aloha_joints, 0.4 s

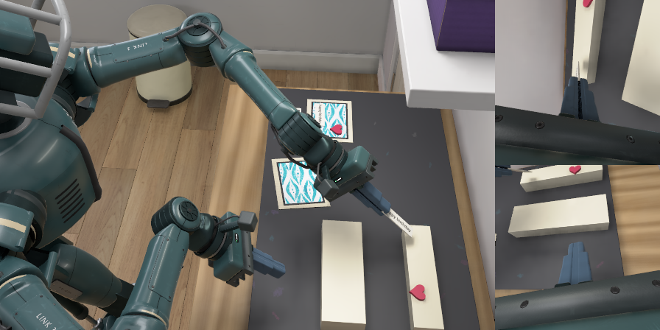R joints 100 50 -96 132 -134 79 85, 483 -152 960, 76 4 -64, 6 -100 0, 0. L joints 104 11 -107 71 -113 47 -32, 679 -19 971, 73 -23 -64, -61 20 -76, 2. Torso joints 297. Base. Camera 440 -876 1898, 0 72 -69, 100 0 -1
[1.820, 0.191, -1.861, 1.248, -1.980, 0.828, -0.555, 0.02, 1.754, 0.875, -1.683, 2.310, -2.333, 1.383, 1.481, 0.00, 0.297, 0.000, 0.000, 0.000]

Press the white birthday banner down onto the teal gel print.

[1.826, 0.497, -1.832, 1.519, -1.785, 0.675, -0.970, 0.00, 1.741, 0.712, -1.697, 2.235, -2.353, 1.388, 1.531, 0.00, 0.296, 0.000, 0.000, 0.000]
